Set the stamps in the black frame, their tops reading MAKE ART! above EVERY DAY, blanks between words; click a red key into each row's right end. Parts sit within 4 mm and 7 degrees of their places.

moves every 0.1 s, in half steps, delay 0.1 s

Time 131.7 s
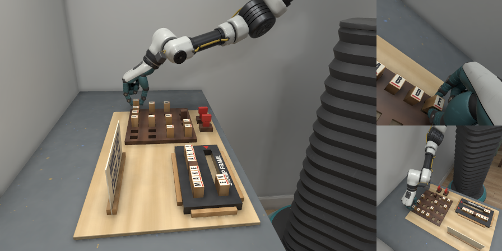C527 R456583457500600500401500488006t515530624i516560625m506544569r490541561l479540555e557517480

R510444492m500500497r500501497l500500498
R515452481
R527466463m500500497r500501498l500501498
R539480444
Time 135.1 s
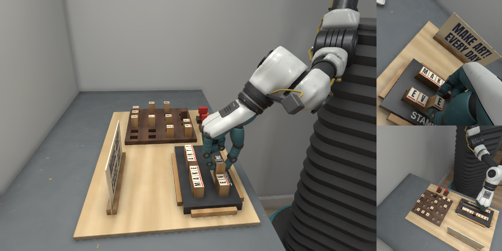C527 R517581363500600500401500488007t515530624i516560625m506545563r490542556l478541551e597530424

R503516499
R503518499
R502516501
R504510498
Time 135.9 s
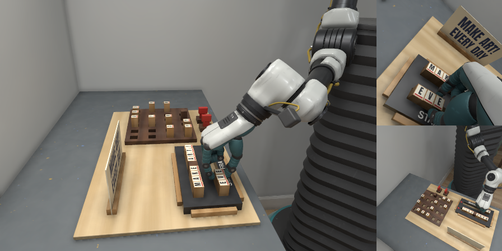C527 R517587362501600500401501489007t515530624i516560625m506545563r490542556l478541551e596529423

hold
Rt501505499i501495499
Rt499500500i500499500
Rt500498500i500502500
Rt500496500i500504500
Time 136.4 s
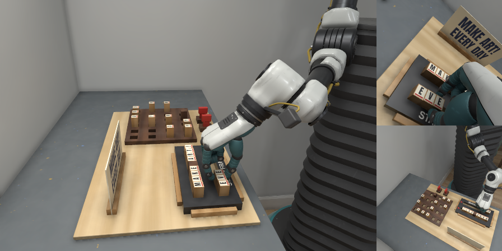C527 R517587361501600500401501489008t515530624i516561626m506545563r490542556l478541551e596529423

Rt501496500i500504500
Rt500497500i499505500m500500501r500500501l500500501
Rt500499500m500500504r500500503l500499504
Ri500503500m500499504r500499503l500499503
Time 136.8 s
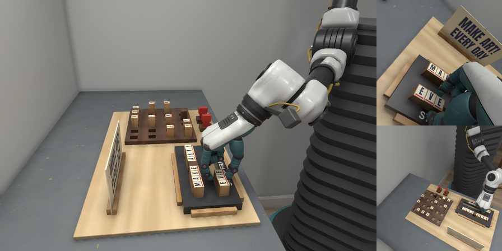C527 R517587361501600500401501489014t515525624i515566626m506545563r490542556l478541551e596529423

Rm500499508r500498507l501499505
Rl501499504
R503490499m500501504l501499504
R503480499m500500502r500500502l500500502
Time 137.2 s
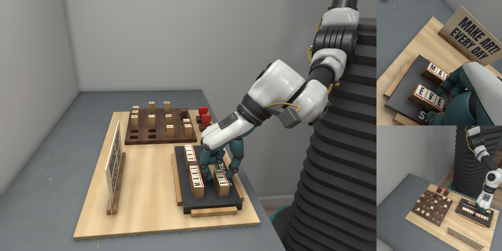C527 R517587361501600500401501489016t515525624i515569626m506543571r490540563l479539557e596529423

R503468502m500500502r500500502
R500458507l500500501
R495460518
R486472536m500500501
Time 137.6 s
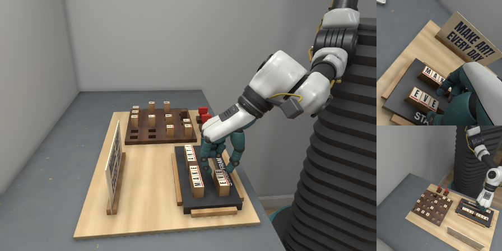C527 R517582362501600499401501489016t515525624i515569626m507543573r490540566l479539559e597530424

R477486557
R466492576
R461496587
R461496592
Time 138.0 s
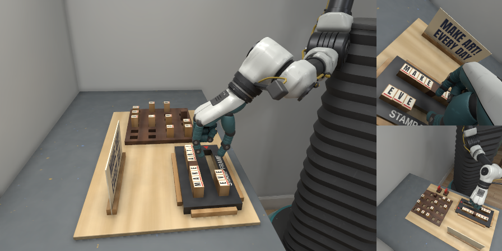C527 R512578373501600499401501489016t515525624i515569626m507543574r490540566l479539560e595533431

R462496590
R462496590502500501500
R462496590
R462496590
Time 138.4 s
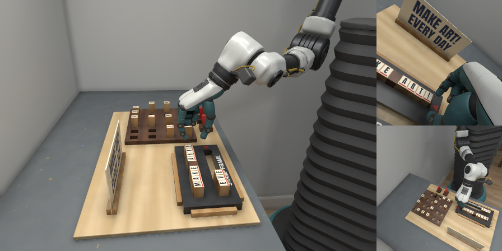C527 R504578392501600500401501489016t515525624i515569626m507543574r490540566l479539560e589536447

R459496591
R459496591
R459496591
R462496590500498500500
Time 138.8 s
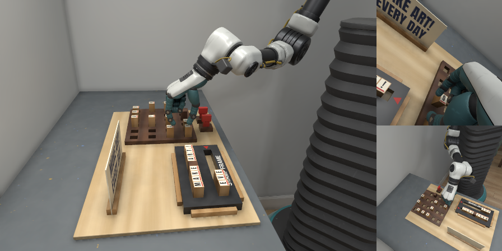C527 R495578411501600500401501489016t515525624i515569626m507543574r490540566l479539560e582535465

R466498581
R472500568
R481502547501500503500
R488504528
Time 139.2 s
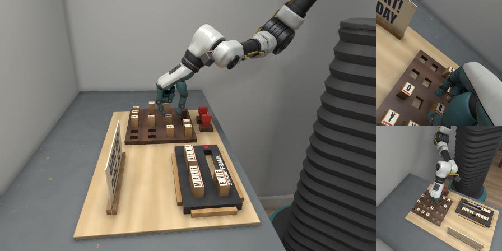C527 R488578428501600500401501488016t515525624i515569626m507543574r490540566l479539560e575529482

R494504513
hold
hold
hold
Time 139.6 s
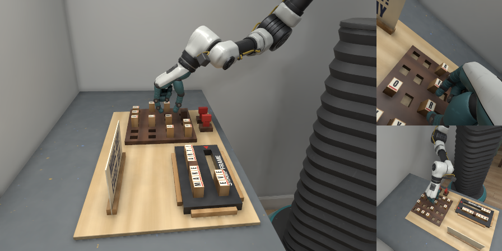C527 R486580432500600500401500488016t515525624i515569626m507543574r490540566l479539560e574528485

R503504499
R502514501
R502522501
R503526499
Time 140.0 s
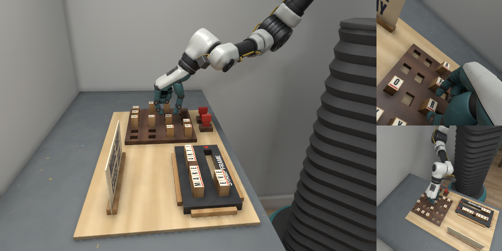C527 R486582432500600500401500488016t515525624i515569626m507543574r490540566l479539560e575528485

R503524499
R503516499
R501506498500500500500
hold
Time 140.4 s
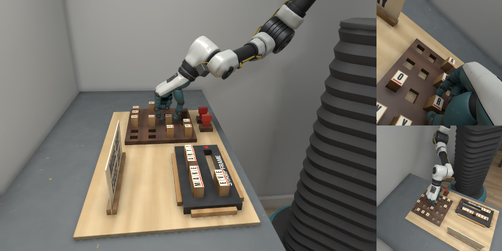C527 R486587432500600500401500488016t515525624i515569626m507543574r490540566l479539560e576530483

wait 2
Rt500504500i500495500
hold
Rt500504500i500494500
Rt500503501i500496500
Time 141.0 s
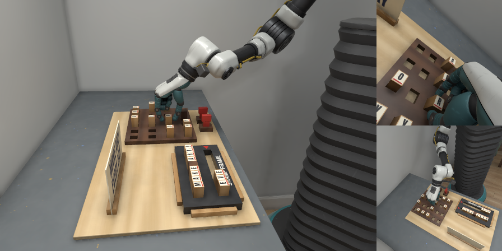C527 R486587432500600500401500488011t515528624i515566626m507543574r490540566l479539560e576530482

Rt500499500i500498499
Rt500504499i501494498m500500499r500500499l500500499
Rt500509497i501491497m500500497r500500497l500500498
Rt501512497i502490497l501500497
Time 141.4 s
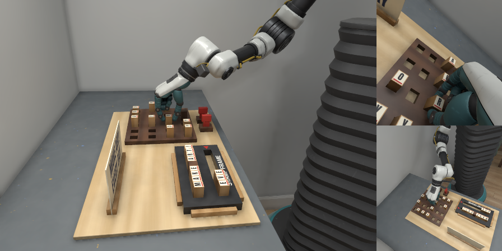C527 R486587432500600500401500488008t515529624i516562625m507543574r490540566l479539560e576530482

R501490498m500500497r500500497
R501478498m500500497r500500497l501501497
R503462499i501490497m500500497
R502446501m500500497r500500497l500500498
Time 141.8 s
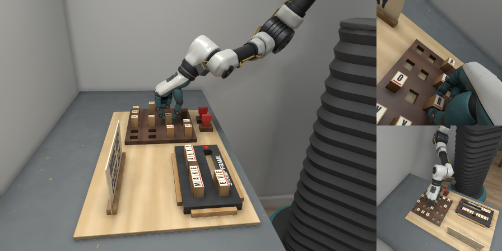C527 R486585432500600500401500488006t515531624i517561625m507544570r491540562l479539556e576529483

R502440497m500500497r500500497l500500498
R508446488
R515462469m500500497r499501498l500501498
R523476451
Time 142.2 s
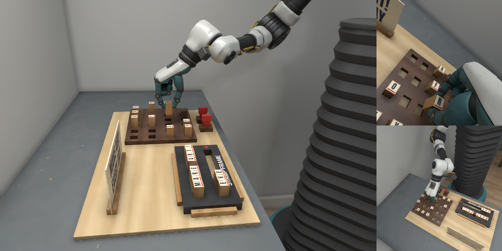C527 R486575432500600500401500488006t515531624i516561625m507544567r491540559l479540553e573527487

R534488431
R541494417m500501498r500501499l500501499
R544496412
R545498410
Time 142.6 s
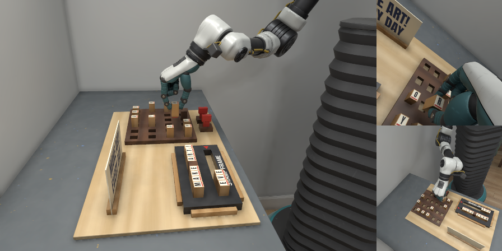C527 R492572419500600500401500488006t515531624i516561625m507544564r490541557l479541552e578532475

R545498410t502510497r500501499l500501499
R545498410
R545496410
R545496410
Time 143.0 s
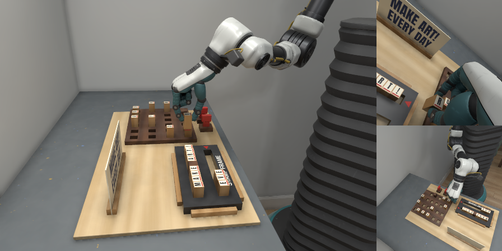C527 R501572400500600500401500488007t516531624i516561625m507545563r490542556l478542551e586536455

R546498408
R545498410
R542500418
R536506431
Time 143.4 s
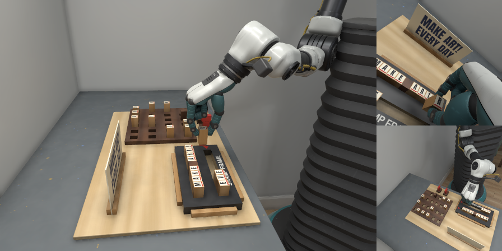C527 R510572381500600500401500488007t516531624i516561625m507545563r490542556l478542551e594535437

R528518447
R519528464
R512532482
R508530491
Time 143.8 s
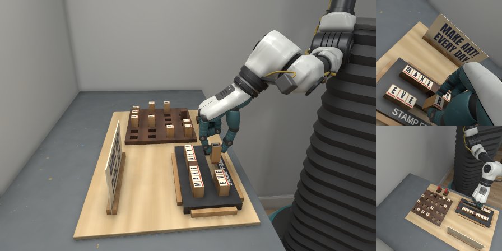C527 R516576369500600500401500488007t516531624i516561625m507545563r490542556l478542551e597532428

R505520496
hold
R503498499
hold
